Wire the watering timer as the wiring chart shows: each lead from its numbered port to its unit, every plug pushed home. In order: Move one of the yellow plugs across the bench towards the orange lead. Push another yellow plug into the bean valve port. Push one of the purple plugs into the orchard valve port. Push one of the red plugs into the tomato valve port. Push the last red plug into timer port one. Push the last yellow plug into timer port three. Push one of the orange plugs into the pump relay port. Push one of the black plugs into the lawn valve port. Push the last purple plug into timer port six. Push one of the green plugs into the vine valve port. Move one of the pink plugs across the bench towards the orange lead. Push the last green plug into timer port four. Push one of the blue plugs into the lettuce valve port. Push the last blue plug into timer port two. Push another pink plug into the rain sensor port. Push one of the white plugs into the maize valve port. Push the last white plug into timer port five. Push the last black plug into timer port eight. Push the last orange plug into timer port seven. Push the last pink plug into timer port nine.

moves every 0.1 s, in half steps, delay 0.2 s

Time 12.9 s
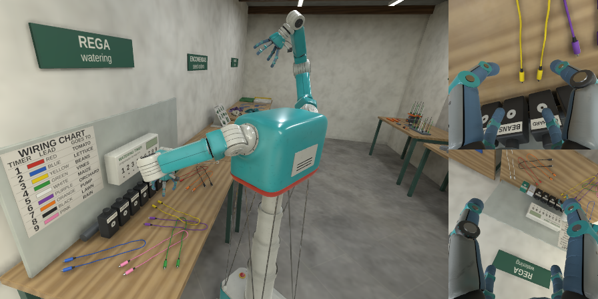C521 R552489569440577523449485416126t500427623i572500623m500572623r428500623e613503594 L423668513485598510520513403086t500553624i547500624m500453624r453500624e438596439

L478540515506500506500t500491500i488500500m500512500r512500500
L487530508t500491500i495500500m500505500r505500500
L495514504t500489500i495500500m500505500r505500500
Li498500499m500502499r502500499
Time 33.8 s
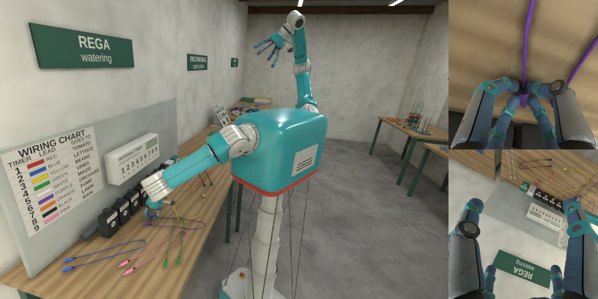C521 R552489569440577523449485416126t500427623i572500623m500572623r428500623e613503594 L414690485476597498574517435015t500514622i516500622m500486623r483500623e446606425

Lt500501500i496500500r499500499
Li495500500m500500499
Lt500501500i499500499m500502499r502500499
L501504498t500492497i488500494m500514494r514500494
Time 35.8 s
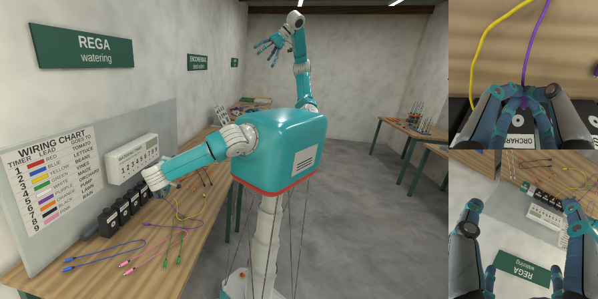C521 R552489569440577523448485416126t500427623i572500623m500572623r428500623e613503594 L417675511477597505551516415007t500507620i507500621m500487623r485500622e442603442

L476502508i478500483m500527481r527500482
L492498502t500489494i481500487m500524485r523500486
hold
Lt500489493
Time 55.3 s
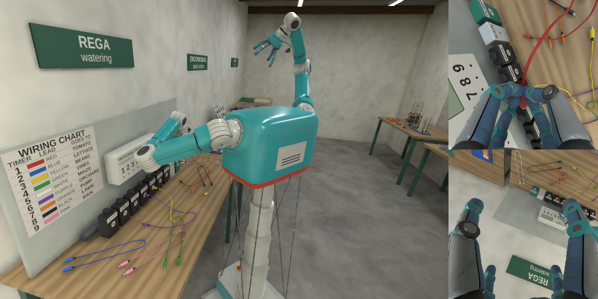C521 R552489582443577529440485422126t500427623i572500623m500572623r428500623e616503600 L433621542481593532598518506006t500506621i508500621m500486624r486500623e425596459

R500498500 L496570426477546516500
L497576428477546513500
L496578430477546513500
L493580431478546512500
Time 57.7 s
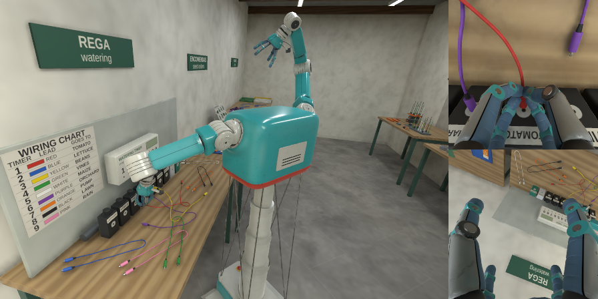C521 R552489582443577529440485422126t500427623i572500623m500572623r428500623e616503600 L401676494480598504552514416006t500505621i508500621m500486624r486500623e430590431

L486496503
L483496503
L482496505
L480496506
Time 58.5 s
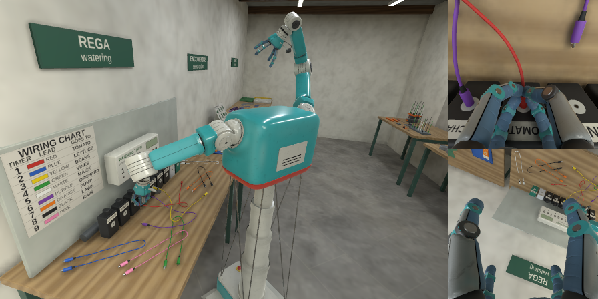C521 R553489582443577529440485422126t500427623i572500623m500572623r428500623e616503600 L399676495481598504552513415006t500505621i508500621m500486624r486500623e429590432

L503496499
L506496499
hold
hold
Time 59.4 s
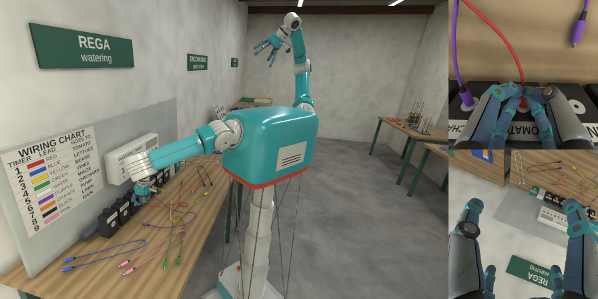C521 R552489582443577529440485422126t500427623i572500623m500572623r428500623e616503600 L399676495480598505552514415006t500505621i508500621m500486624r486500623e430590432

Lt500496495i489500490m500518486r517500487
L504496501t500514501i512500500m500495497r495500498
Lt500524503i523500502m500483499r483500500
Lt500526504i526500503m500481500r481500501
Li518500502
Lt500506500i507500501m500490501r493500500
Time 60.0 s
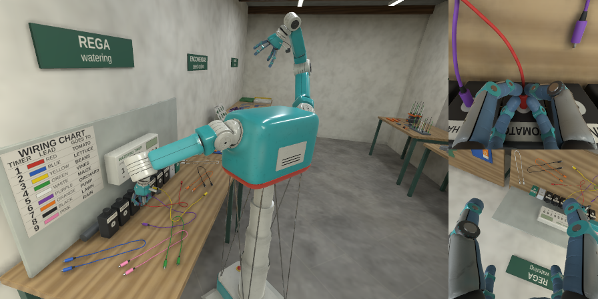C521 R552489582443577529440485422126t500427623i572500623m500572623r428500623e616503600 L399676495480598505552514415029t500522622i520500622m500479622r478500622e430590432

Lm500493501r499500500
Lt500499500m500494501
L498494499i499500500
L504488498
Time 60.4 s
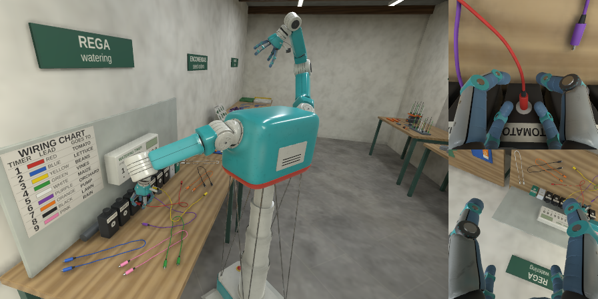C521 R552489582443577529440485422126t500427623i572500623m500572623r428500623e616503600 L400676495480598505551514415049t500532623i532500623m500469623r469500623e430590432

L517476497
L536464500
L558450507m500502500
L573446524501502498500m500504500
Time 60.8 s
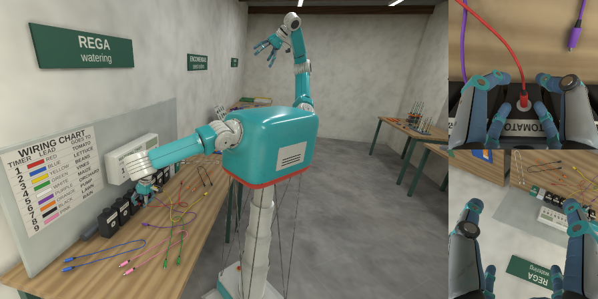C521 R552489582443577529440485422126t500427623i572500623m500572623r428500623e616503600 L405671495480598505551514415053t500531623i531500623m500465624r469500623e430587430

L581456551499510497500
L582470573499520497500
L574486584499532497500
L560500587499542497500
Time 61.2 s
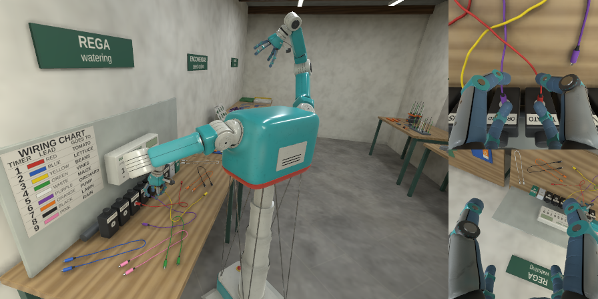C521 R552489582443577529440485422126t500427623i572500623m500572623r428500623e616503600 L420663504482598506545514412050t500531623i531500623m500468623r469500623e428588433

L547508588499548497500
L536510588500550500500
L525512590502554501500
L513514593503554499500
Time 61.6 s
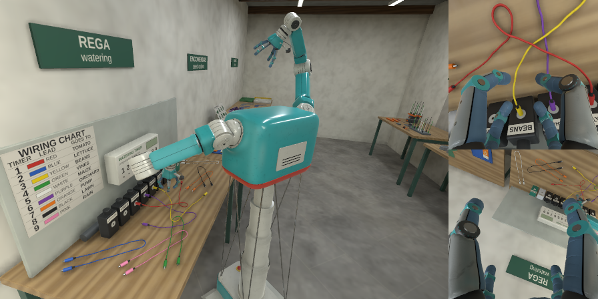C521 R552489582443577529440485422126t500427623i572500623m500572623r428500623e616503600 L431666526486598512508513401049t500531623i531500623m500469623r469500623e427598449

L503514593503552499500
L496512593504552501500
L496512593505552503500
L498514594507550504500
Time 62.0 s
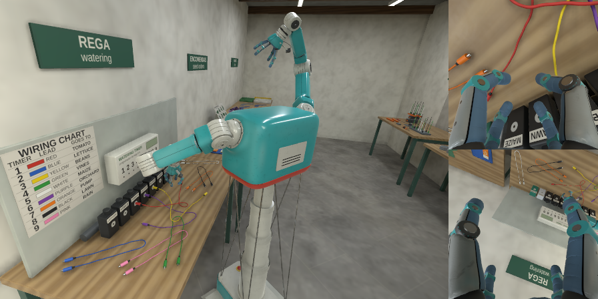C521 R552489582443577529440485422126t500427623i572500623m500572623r428500623e616503600 L431669547493598518470515406049t500531623i531500623m500469623r469500623e428601465

L505514594507544504500
L511514586505538503500
L517514573505530503500
L517516559503520502500
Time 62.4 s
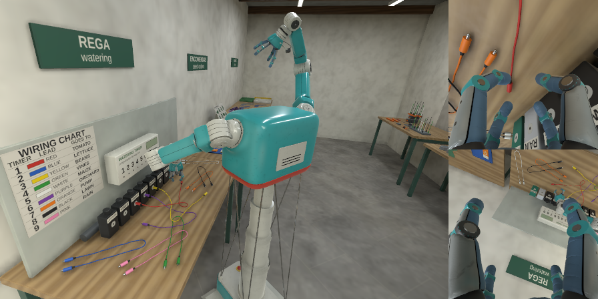C521 R552489582443577529440485422126t500427623i572500623m500572623r428500623e616503600 L432673565497597522444517419049t500531623i531500623m500469623r469500623e432603483

L516520541502510501500
L511518524502504501500
L506510509
hold
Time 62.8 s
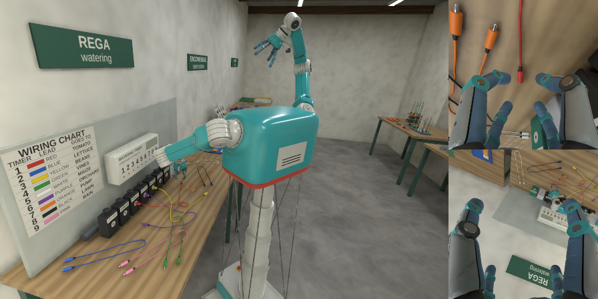C521 R552489582443577529440485422126t500427623i572500623m500572623r428500623e616503600 L435678574498597524436517425049t500531623i531500623m500469623r469500623e437605493

hold
hold
L501504498t500495500i494500500m500506500r505500500
L502524497499502502500
L503540495499504502500t500495500m500506500r505500500
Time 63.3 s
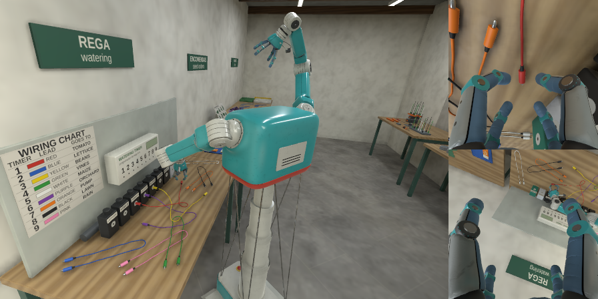C521 R552489582443577529440485422126t500427623i572500623m500572623r428500623e616503600 L435678575498597524436518425049t500531623i531500623m500469623r469500623e438606493

L503540495500504500500t500495500i494500500m500506500r505500500
L502532497t500495500i494500500m500506500r505500500
L501520498t500495500i494500500m500506500r505500500
L501512498t500495500i494500500m500506500r505500500
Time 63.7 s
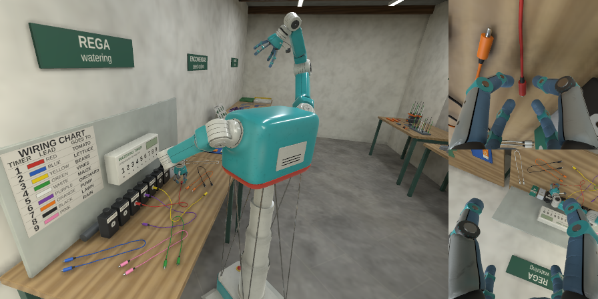C521 R552489582443577529440485422126t500427623i572500623m500572623r428500623e616503600 L435687574498597524434517427035t500524623i524500623m500476624r475500623e441610494

L500506500t500495500i494500500m500506500r505500500
L501502498t500495500i494500500m500506500r505500500
L501500498t500495500i494500500m500506500r505500500
L501502498t500495500i494500500m500506499r505500500
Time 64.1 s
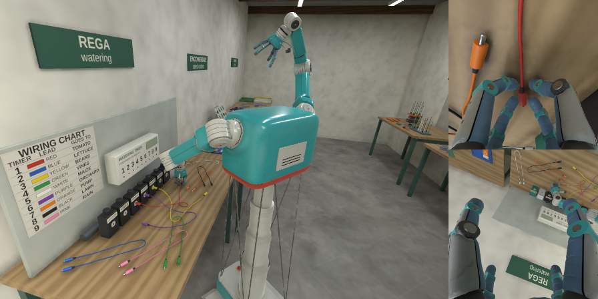C521 R552489582443577529440485422126t500427623i572500623m500572623r428500623e616503600 L435690574498597524434517427022t500518623i517500624m500483624r481500623e442610495

L500504500t500495500i494500500m500507499r506500500
Lt500496500i494500499m500501499r501500499
Lt500498499i496500498m500505498r505500498
L500506500t500494497i490500495m500512495r511500495
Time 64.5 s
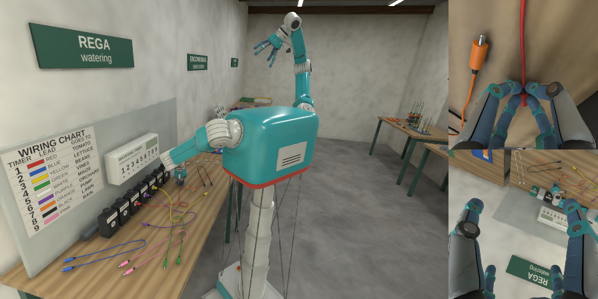C521 R552489582443577529440485422126t500427623i572500623m500572623r428500623e616503600 L435690574498597524434517427012t500512623i511500624m500487624r485500624e442611495

Lt500493497i489500494m500513494r512500495
L501504498t500493497i488500494m500514493r513500494
Lt500492496i487500493m500515492r514500493
Lt500492495i486500492m500516491r516500492
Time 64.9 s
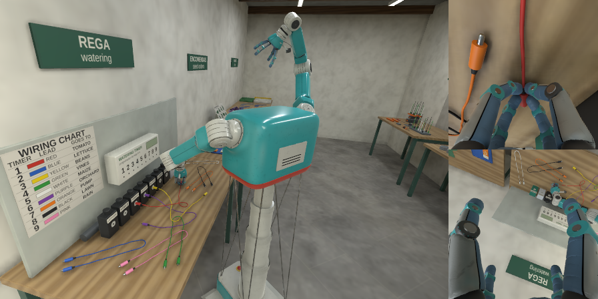C521 R552489582443577529440485422126t500427623i572500623m500572623r428500623e616503600 L435690574498597524434517427010t500511623i510500623m500487624r485500624e442611495

Lt500491495i485500492m500517491r517500492
Lt500490495i484500491m500519490r518500491
Lt500489494i483500490m500520489r520500490
Lt500488494i482500489m500521488r521500489
L501496498t500487493i481500488m500522487r522500488
L499476494t500487492i480500487m500523485r523500486
L492454483t500486491i479500486m500525484r525500485
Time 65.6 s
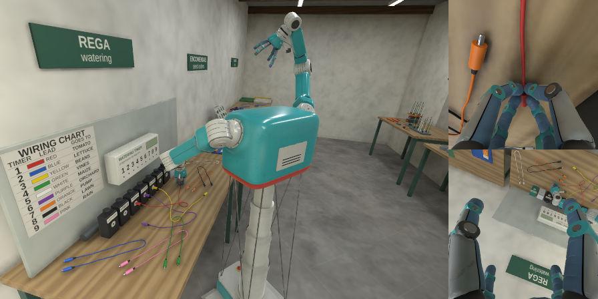C521 R552489582443577529440485422126t500427623i572500623m500572623r428500623e616503600 L435690574498597524434517427010t500511623i508500623m500488624r485500624e442611495

L482434462t500485491i478500485m500526483r526500484
L478426438500496500500t500485491i477500484m500527482r527500483
L479426419498484499500i478500484m500528481r528500482
L487430407497472498500t500486491i477500483m500529480r529500481
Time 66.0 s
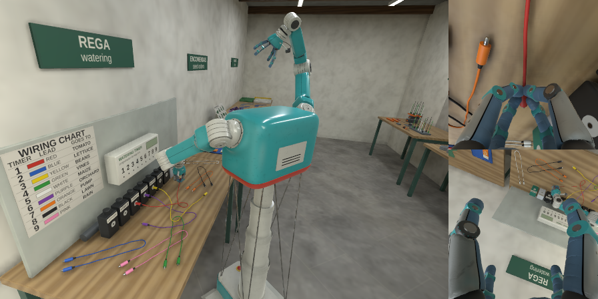C521 R552489582443577529440485422126t500427623i572500623m500572623r428500623e616503600 L432678566497597524435517426007t500508621i506500622m500488624r485500624e434606485

L498434405495462497500t500485490i476500481m500530478r530500479
L504436410495456497500t500484489i475500480m500531477r531500478
L505440415495452497500t500483489i474500479m500532476r532500477
L502440417495448497500t500483488i473500478m500533475r533500476
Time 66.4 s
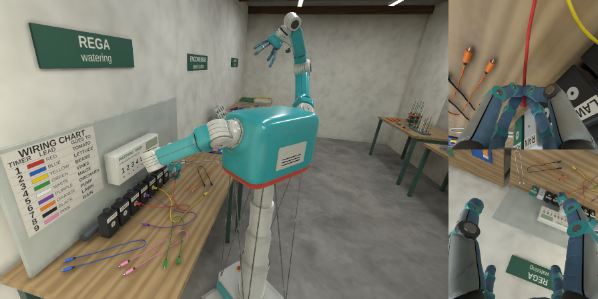C521 R552489582443577529440485422126t500427623i572500623m500572623r428500623e616503600 L431666549494598521453516413007t500508621i506500622m500488624r485500624e427599466

L493440419497446498500t500482487i472500477m500534473r534500474
L484442422497446501500t500481486i471500475m500534472r535500473
L474442426497446501500
L463442428499446502500t500482487i472500476m500534473r534500474
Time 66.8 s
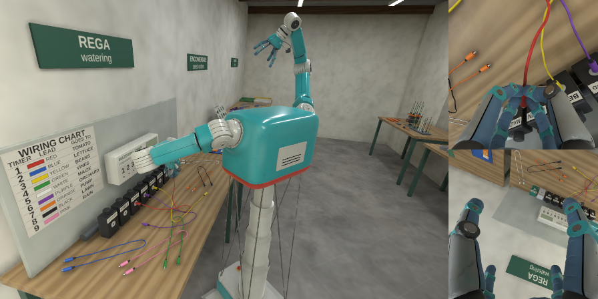C521 R552489582443577529440485422126t500427623i572500623m500572623r428500623e616503600 L430653531487598515490514402007t500508621i506500622m500488624r485500624e425592451

L451444429501448503500t500484489i475500480m500531477r531500478e498438441
L440448432502452504500t500487492i479500484m500527481r527500482
L430454432502454504500
L420466436503462502500
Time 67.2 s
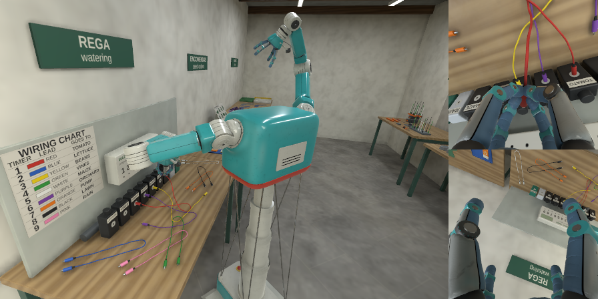C521 R552489582443577529440485422126t500427623i572500623m500572623r428500623e616503600 L420640514480598508532515406007t500508621i506500622m500488624r485500624e424579438

L408482440502474501500
L405498452499486502500
L413514472
L428520489
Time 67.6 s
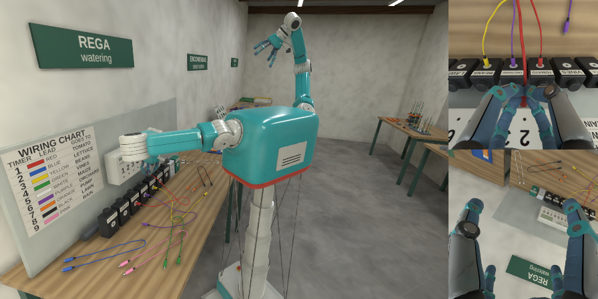C521 R552489582443577529440485422126t500427623i572500623m500572623r428500623e616503600 L403636502477597505550516415007t500508621i506500622m500488624r485500624e427570429

L445520500
L465514503
L484506502
L497498501
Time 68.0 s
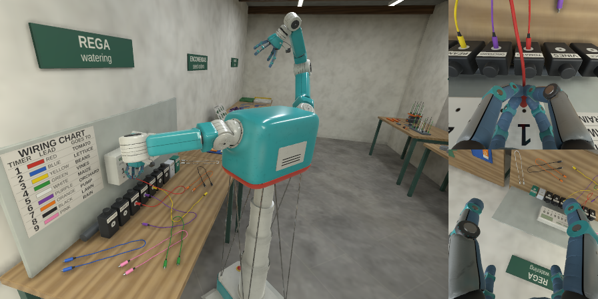C521 R552489582443577529440485422126t500427623i572500623m500572623r428500623e616503600 L389641500477597504551516415007t500508621i506500622m500488624r485500624e426574432

L500496500502500501500
hold
L501496498
hold
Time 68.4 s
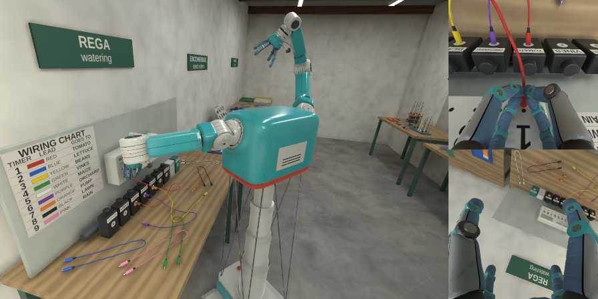C521 R552489582443577529440485422126t500427623i572500623m500572623r428500623e616503600 L388641500477597505551517415007t500508621i506500622m500488624r485500624e426574432

hold
L500492500499500497500
L497490501499502494500
L492490502499502494500
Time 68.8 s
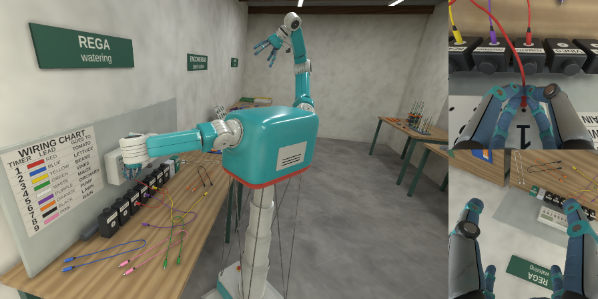C521 R552489582443577529440485422126t500427623i572500623m500572623r428500623e616503600 L388641500477597505551516415007t500508621i506500622m500488624r485500624e426574432

L490494501
L489498502
L488498504
L485498505t500485490i476500481m500530478r530500479
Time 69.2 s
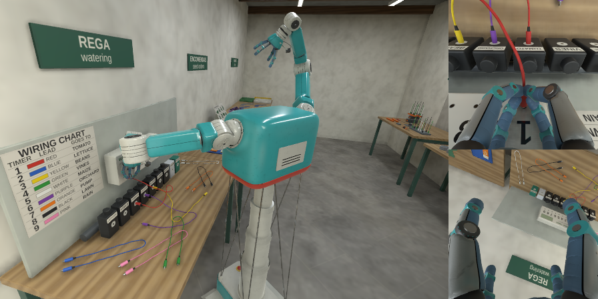C521 R552489582443577529440485422126t500427623i572500623m500572623r428500623e616503600 L386640500480598504551514415007t500508621i506500622m500488624r485500624e425574434

L482498505t500483488i473500478m500533475r533500476
L480498506t500481486i471500474m500535471r535500472
L480498506
hold
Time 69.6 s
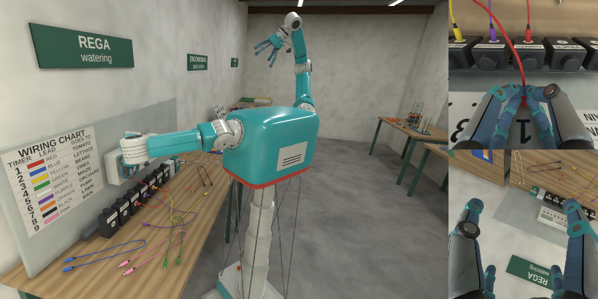C521 R553489582443577529440485422126t500427623i572500623m500572623r428500623e616503600 L384640501480598504551514415006t500508621i506500622m500488624r485500624e425575435

hold
L492498502
L497498501
L500498500
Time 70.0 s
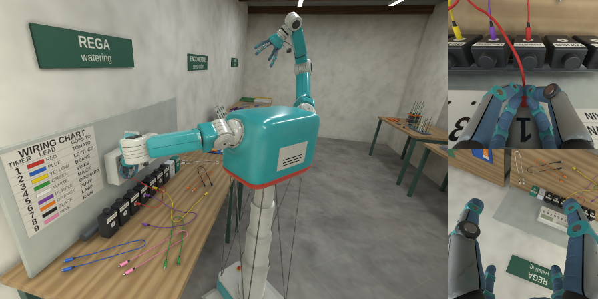C521 R553489582443577529440485422126t500427623i572500623m500572623r428500623e616503600 L384640501480598504551514415006t500508621i506500622m500488624r485500624e425575435

L503498499
hold
Lt500483488i473500478m500532475r533500476
Lt500486491i477500483m500529480r529500481
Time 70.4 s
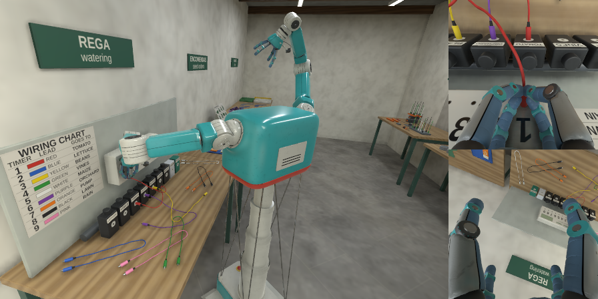C521 R552489582443577529440485422126t500427623i572500623m500572623r428500623e616503600 L384640501480598504551514415006t500508621i506500622m500488624r485500624e425575434

Lt500484489i474500479m500531476r532500477
Lt500482487i472500476m500534473r534500474
Lt500481486i471500474m500535471r535500472
hold
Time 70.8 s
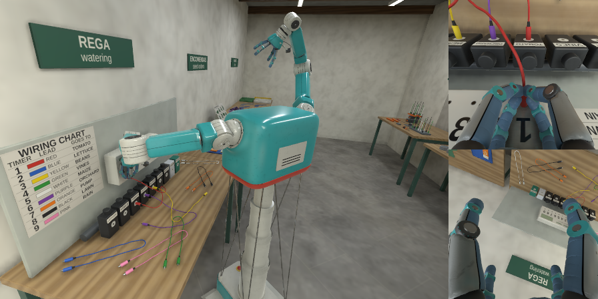C521 R552489582443577529440485422126t500427623i572500623m500572623r428500623e616503600 L384640501480598504551514415006t500508621i506500622m500488624r485500624e425575434

hold
Lt500484488i474500478m500532475r533500475
Lt500497496i490500491m500516488r517500488
Lt500515501i514500499m500492497r494500497
Lt500523502i524500501m500481499r484500499
Lt500525503i527500502m500479500r482500500
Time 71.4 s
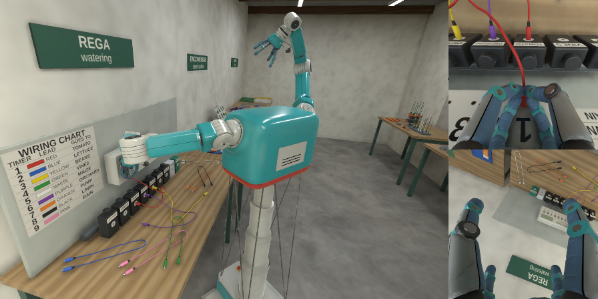C521 R552489582443577529440485422126t500427623i572500623m500572623r428500623e616503600 L384641501480598504551514415014t500514620i511500620m500486621r484500622e425575434

Lt500514502i518500502m500479501r482500501
Lt500504501i507500501m500484500r486500500
Lm500487500
Lr493500500
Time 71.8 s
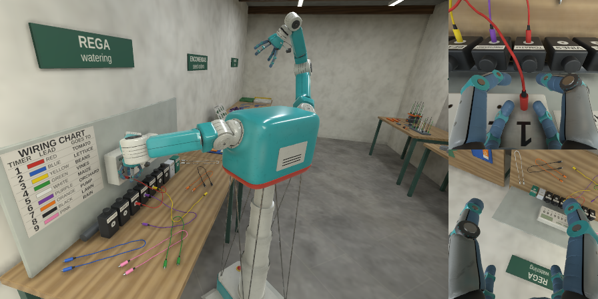C521 R552489581443577529440485422126t500427623i572500623m500572623r428500623e616503600 L386641501480598504550514415050t500533623i532500623m500469622r468500623e425575434

L489490502500498500500t500499500i499500500r495500500
L497482501
L510470499m500494501r497500501
L530458498m500496501r499500501
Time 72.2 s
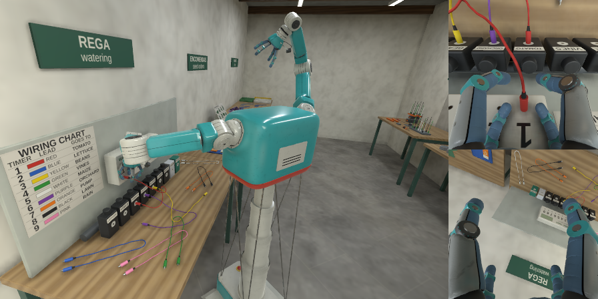C521 R552489582443577529440485422126t500427623i572500623m500572623r428500623e616503600 L386640501480598504550514415053t500531623i531500623m500465622r464500623e425574434

L557448501m500501501r504500501
L576450512500504500500m500506500r506500500
L594472528499514497500m500507500
L599498539498524496500m500506500
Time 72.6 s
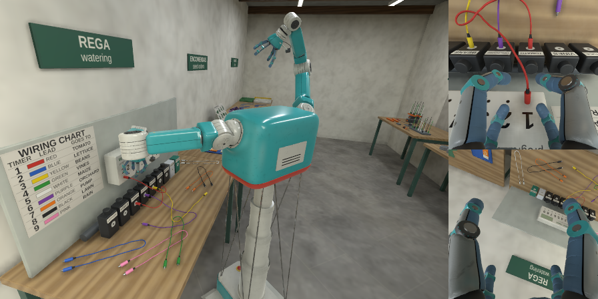C521 R552489582443577529440485422126t500427623i572500623m500572623r428500623e616503600 L397631502479598505550515414055t500531623i531500623m500463623r465500624e426568431

L591522543496536495500r502500500
L584538540496546495500
L577546536499550494500
L573550534499550494500
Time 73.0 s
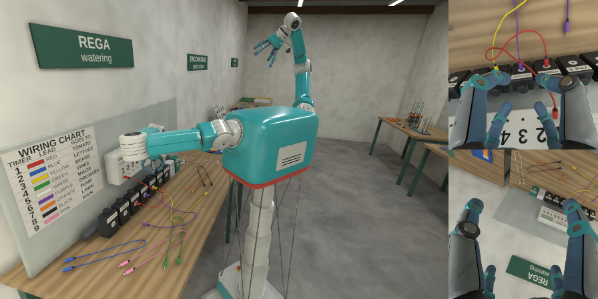C521 R552489582443577529440485422126t500427623i572500623m500572623r428500623e616503600 L417635511484598507527511404049t500531623i531500623m500468623r469500623e425575435

L571552534499552497500
L567552537499554497500
L565552536502554497500
L563552534502554497500
